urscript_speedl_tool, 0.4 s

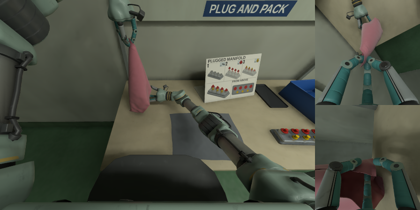R -78 529 570, -93 19 31, 4 90 -44, 34, tips 0 -25 146, 21 12 147, -23 13 146. L -128 178 522, 0 98 19, -7 19 -98, 0, tips 0 3 148, 8 -7 148, -7 -4 148. Base. Head 0 48. Camera 602, 0 75 66, 100 0 0

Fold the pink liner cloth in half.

speedl(in_tool([0.000, 0.000, 0.000, 0.00, 0.00, 0.00]), a=5) # right
rq_move(214) # right
set_thumb([0.000, 0.011, 0.000]) # right
set_index([-0.011, -0.005, 0.000]) # right
set_middle([0.010, -0.004, 0.000]) # right
speedl(in_tool([0.000, 0.000, 0.000, 0.00, 0.00, 0.00]), a=5) # left
rq_move(232) # left
set_thumb([0.000, 0.000, 0.000]) # left
set_index([0.000, 0.000, 0.000]) # left
set_middle([0.000, 0.000, 0.000]) # left
set_base([0.000, 0.000, 0.000])
set_head([0.00, 0.00])
